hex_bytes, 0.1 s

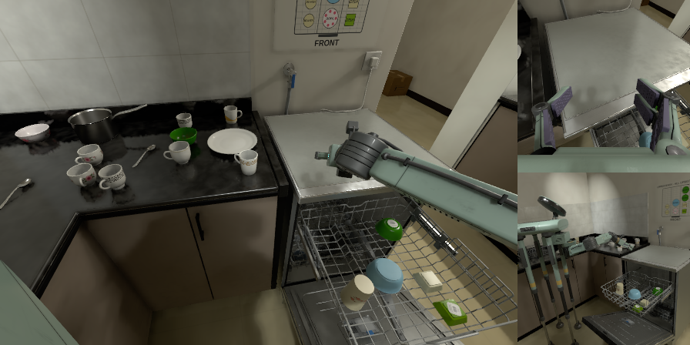R 233 375 528, 19 59 79, 97 0 -23, 100. Base. Head 32 39. Camera 1343, 0 63 78, 100 0 0

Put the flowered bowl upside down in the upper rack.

8008008008008008002AC81080A810800800
